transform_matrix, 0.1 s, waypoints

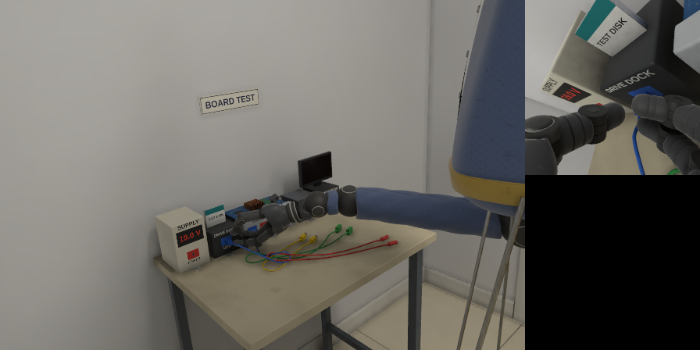R 819 -134 87, 82 50 -28, 4 -54 -84, 9, tips 0 0 170, 15 26 160, -15 37 178. Base. Camera 53 648 585, 60 -74 -29, -79 -60 -10
matrix: 0.574 0.039 0.818 0.819 -0.677 -0.539 0.501 -0.134 0.460 -0.842 -0.282 0.087; gripper: 0.009; thumb: 0.000 0.000 0.170; index: 0.015 0.026 0.160; middle: -0.015 0.037 0.178
base: 0.000 0.000 0.000

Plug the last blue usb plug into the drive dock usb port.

matrix: 0.560 0.075 0.825 0.806 -0.666 -0.551 0.503 -0.132 0.492 -0.831 -0.259 0.087; gripper: 0.016; index: 0.015 0.027 0.160; middle: -0.015 0.053 0.181
base: 0.000 0.001 0.000
